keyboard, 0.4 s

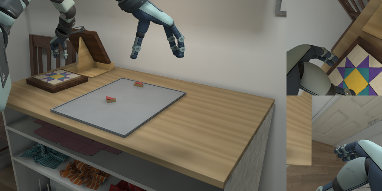R 28 162 638, 0 100 0, 96 0 29, 81, tips 13 -10 103, 18 89 104, 3 90 105, -11 90 102. L -395 368 1384, 2 100 -1, 78 -3 -62, 60, tips 13 -3 105, 20 -75 106, 6 -76 106, -8 -34 56. Base. Camera 499, 0 38 92, 100 0 0

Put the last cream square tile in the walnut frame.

L> d51 r18 w7 i1 j1 x1
